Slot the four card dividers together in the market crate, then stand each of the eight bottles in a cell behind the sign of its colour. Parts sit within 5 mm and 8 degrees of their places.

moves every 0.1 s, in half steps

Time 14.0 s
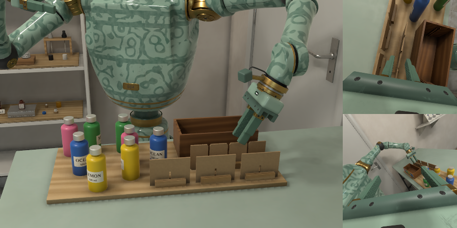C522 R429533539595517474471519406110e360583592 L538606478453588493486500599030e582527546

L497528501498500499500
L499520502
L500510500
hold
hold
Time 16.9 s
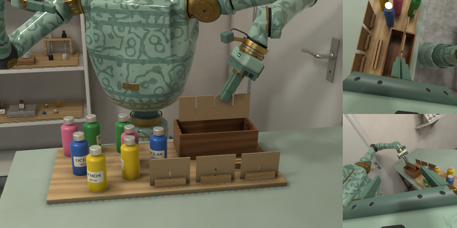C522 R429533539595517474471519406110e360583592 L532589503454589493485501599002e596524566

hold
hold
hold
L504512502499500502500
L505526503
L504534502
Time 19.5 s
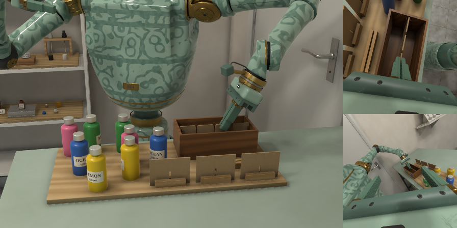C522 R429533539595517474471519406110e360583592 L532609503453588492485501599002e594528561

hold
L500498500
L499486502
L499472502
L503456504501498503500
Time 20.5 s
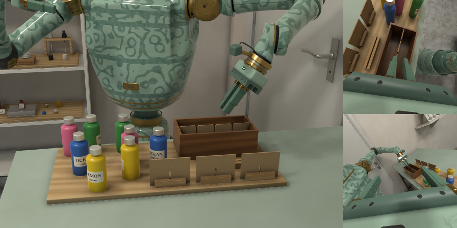C522 R429533539595517474471519406110e360583592 L533597506445582487477500597016e600531572

L507484513494486519500
L505482512494482524500
L490486485495488518500
L468496453499500502500e503588470
L457504429502506492500e490670447
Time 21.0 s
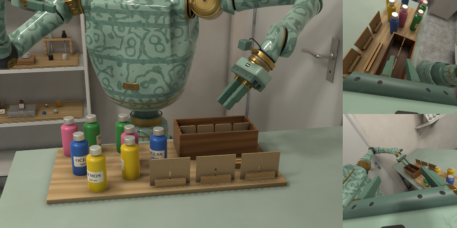C522 R429533539595517474471519406110e360583592 L531594504435573478469501595030e601532574

L460506419502506488500e462694432
L457506420502506488500
L445504418503508486500
L438504412503510486500
L438504409501512485500
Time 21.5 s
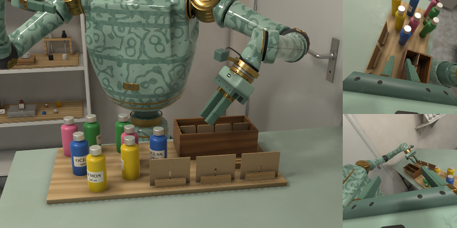C522 R429533539595517474471519406110e360583592 L519596482442580485475500597030e584566552

L439504410501512485500
L443506412500512484500
L446510419500510484500
L462520443499508488500
L482528470
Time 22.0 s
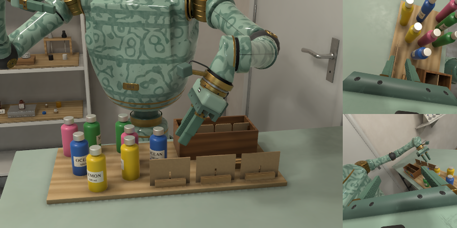C522 R428533539595517474471519406110e360583592 L505599461451587493485500599030e558562531

L497522489
L502510496498500499500
hold
hold
L503514499498498499500
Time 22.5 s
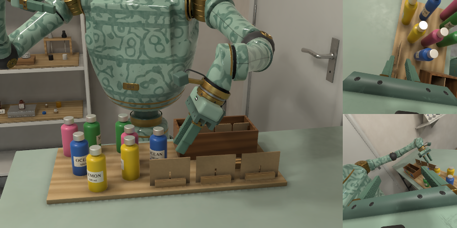C522 R429533539595517474471519406110e360583592 L504602459452587492486501599030e556562530

L504530497498496499500
L502540496
L501538498500498500500
L500532500
L499522502
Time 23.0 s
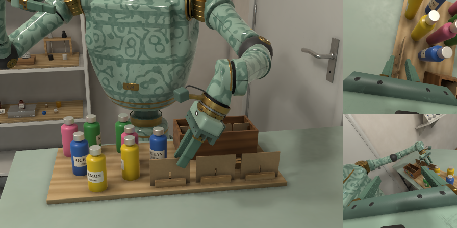C522 R429533539595517474471519406110e360583592 L505611458453588491484501599030e555566531

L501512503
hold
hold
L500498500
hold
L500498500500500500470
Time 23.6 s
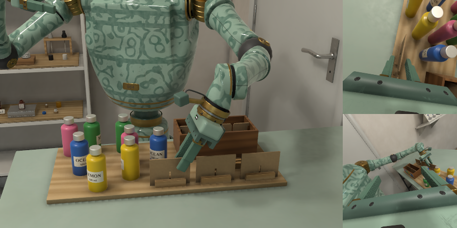C522 R429533539595517474471519406110e360583592 L505612458453588491484501599029e555567531

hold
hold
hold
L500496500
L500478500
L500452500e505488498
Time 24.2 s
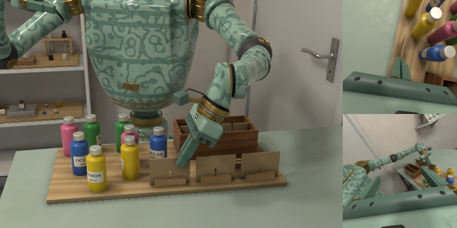C522 R429533539595517474471519406110e360583592 L505612458453588491484501599002e555566531

L502422501
L502402505500496500500
L504398518500488500500
L507410529500478500500
L510444540500470500500
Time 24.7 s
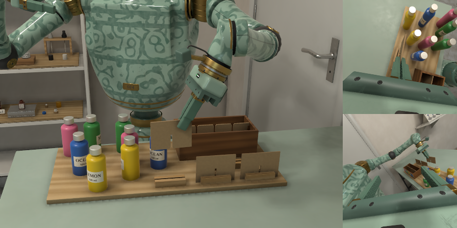C522 R429533539595517474471519406110e360583592 L505588461454588486475502597002e561558531

L511478547502466501500
L513498552502462501500
L513500552502462501500
L513500552502462501500
L514502551500462500500e536516535
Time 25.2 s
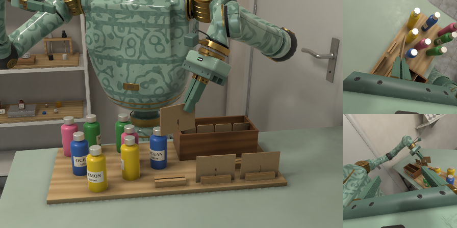C522 R429533539595517474471519406110e360583592 L508585474460587472444502583002e575562541

L514502551500462500500
L513500552500460500500
L513500552502460501500
L514500551502462501500
L514500551502462501500
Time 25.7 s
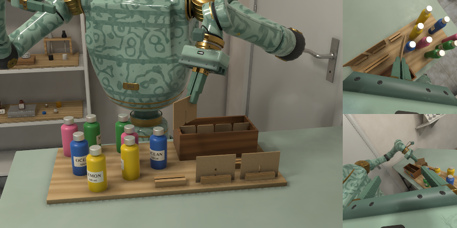C522 R429533539595517474471519406110e360583592 L511585488472587459419502559002e582563548

L513502552500462500500
L514504553500460500500
L514504553500462500500
L513508548500466500500
L511512542503470499500
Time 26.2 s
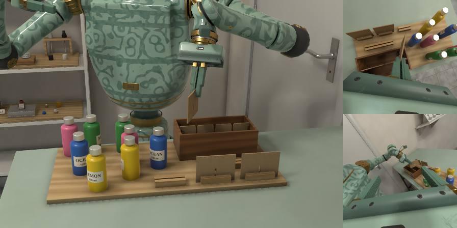C522 R429533539595517474471519406110e360583592 L515587501487586451404501528002e586562552

L508514532501478498500e503492499
L505514521500486500500e506488501
Le502494501
L501502503
L500500500
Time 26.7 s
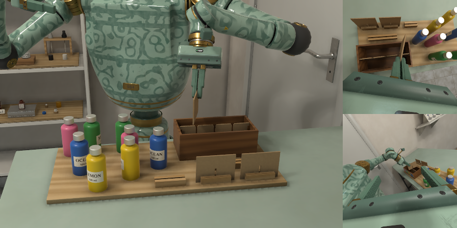C522 R429533539595517474471519406110e360583592 L516589506493586450401501517002e587560552

hold
hold
L500502500
L500506500503500499500
L503510499
L503512499
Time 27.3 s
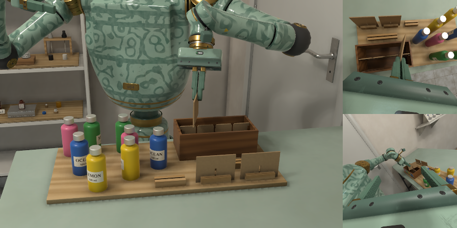C522 R429533539595517474471519406110e360583592 L516591506493587451401501517002e587561552

L503510499
L501510498502498501500
L501510498
L501512498
L503510499
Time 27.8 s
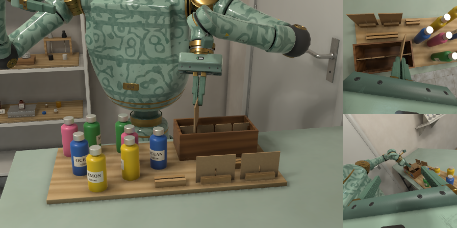C522 R429533539595517474471519406110e360583592 L517594505493588452401501516002e587562553

L502510501
L500510500
L500508500
hold
hold
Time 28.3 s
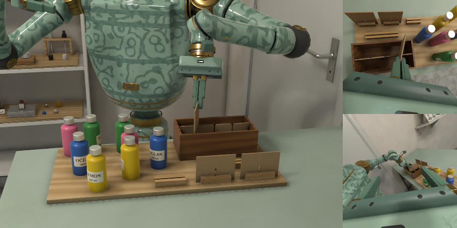C522 R429533539595517474471519406110e360583592 L517596505493587452401501516002e587563554

L499500502502494501500
L499502502500488500500e495488488
L495504502500480500500e490468476
L495506502500474500500e486452467
L495506502500470500500e481452464
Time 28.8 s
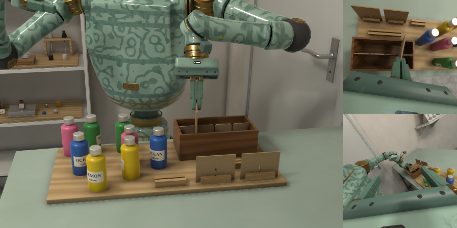C522 R429533539595517474471519406110e360583592 L516597505501587451400501499002e585557549

L496510500500470500500e480454466
L498518499501478498500e480466473
L500528500503486499500e486480483
L500538500e490488490
L500544500e495488493
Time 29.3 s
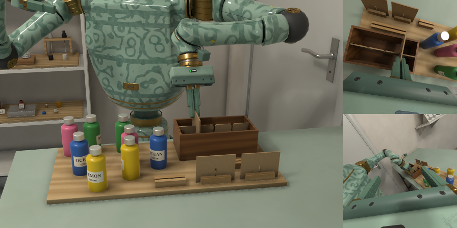C522 R429533539595517474471519406110e360583592 L515604505508587452401501485002e581549543

L502540501500500500500e496490495
L502532501e496492495
L500520500e497496496
hold
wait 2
L500502500
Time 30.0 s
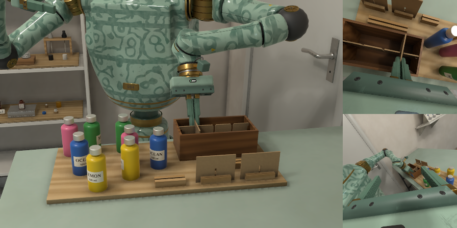C522 R429533539595517474471519406110e360583592 L515609505508587452401501485002e580547542

L500506500
L500510500e499494497
L500512500e497492496
L501510498e499492497
L500500500500500500500
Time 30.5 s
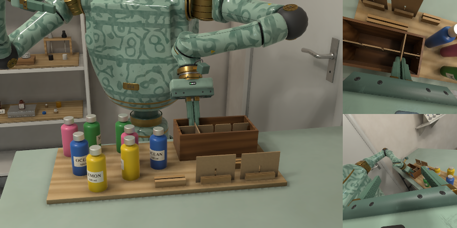C522 R429533539595517474471519406110e360583592 L515611505508587451401501485002e580546542

hold
hold
hold
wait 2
L500500500500500500514
hold
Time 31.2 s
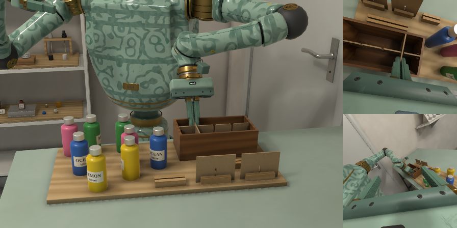C522 R429533539595517474471519406110e360583592 L515611505508587452401501485010e579546541

hold
hold
L502498501
L502484501
L500464500
L502456492500508500500
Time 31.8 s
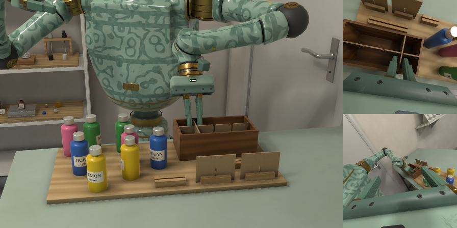C522 R429533539595517474471519406110e360583592 L515608505508587452401501485016e580545542

L508462477500522500500
L514476466500532500500
L516486463500538500514
L514492462500540500500
L514494462500538500500
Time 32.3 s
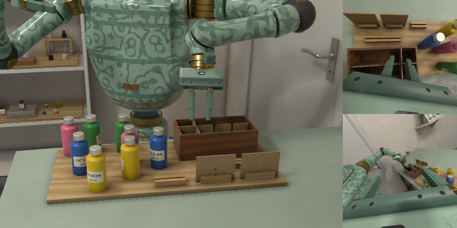C522 R429533539595517474471519406110e360583592 L518602497495588452401501513030e587543549

L514496462500538500500
L514498462500538500500
L514498462500540500500
L515498465499540502500
L515498465499540502500
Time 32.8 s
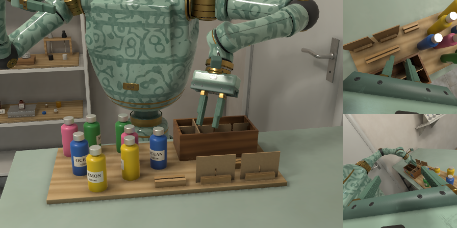C522 R429533539595517474471519406110e360583592 L522601487478588457411500546030e590543553

L515500465500538500500
L515500465500538500500
L515500465500540500500
L515498465498540499500
L514498466497540501500
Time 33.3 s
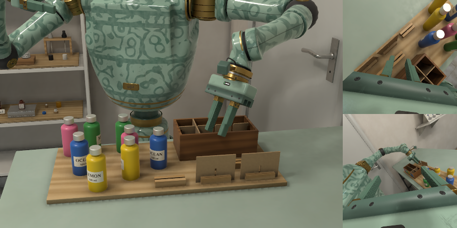C522 R429533539595517474471519406110e360583592 L526601477465588467433501574030e589543551

L514500466499540502500
L516502466500540500500
L516502466500540500500
L515502467500540500500
L514502469498538499500
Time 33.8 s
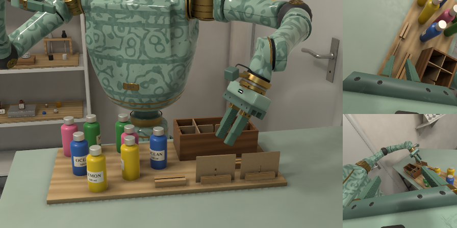C522 R429533539595517474471519406110e360583592 L531602468455588482463500593030e582544543

L514504469498534499500
L512506477497526501500
L508506486499518502500
L504504493500510500500
hold
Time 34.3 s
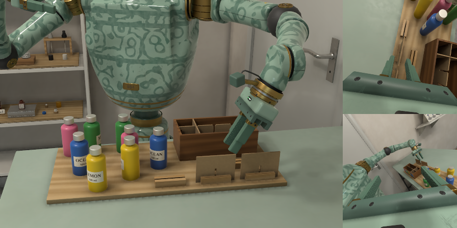C522 R429533539595517474471519406110e360583592 L533603462452587492484500599030e574545537

hold
hold
hold
L496512503
L490524501
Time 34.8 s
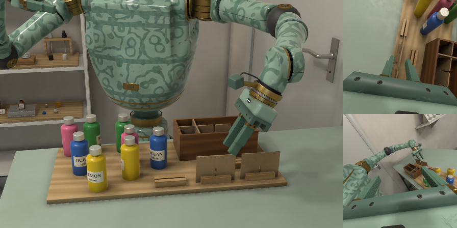C522 R429533539595517474471519406110e360583592 L533605463452587492484500599030e573546537

L487530502
L490528501
L495524502
L499518502
L501510503
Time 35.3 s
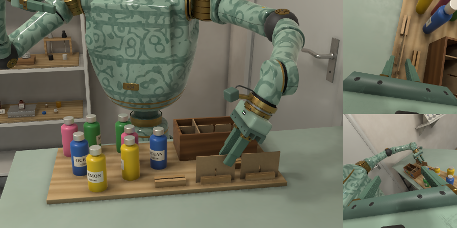C522 R429533539595517474471519406110e360583592 L531612463452588492484500599030e572549536

hold
hold
L500500500500500500470
hold
hold
hold
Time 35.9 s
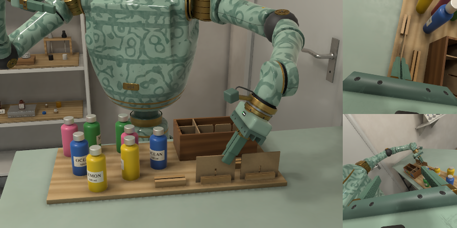C522 R429533539595517474471519406110e360583592 L531612463452587492484500599002e572549536

L499494502
L499476502
L501452503500498500500
L500428513500490500500
L500416525501480498500e544456533
